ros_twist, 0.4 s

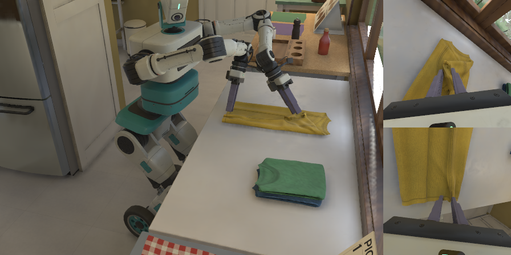R 330 10 801, -2 -44 -90, 17 -89 43, 26. L 589 110 804, 60 -3 -80, 61 -63 48, 26. Base. Camera 888 -1305 1601, -42 74 -53, 88 48 -3

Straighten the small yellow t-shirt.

right_twist: {linear: {x: -0.008, y: 0.044, z: 0.071}, angular: {x: 0.23, y: 0.06, z: 0.00}}
right_gripper: {position: 0.030}
left_twist: {linear: {x: -0.049, y: 0.022, z: 0.063}, angular: {x: 0.00, y: 0.00, z: 0.00}}
left_gripper: {position: 0.030}
cmd_vel: {linear: {x: 0.000, y: 0.000}, angular: {z: 0.000}}
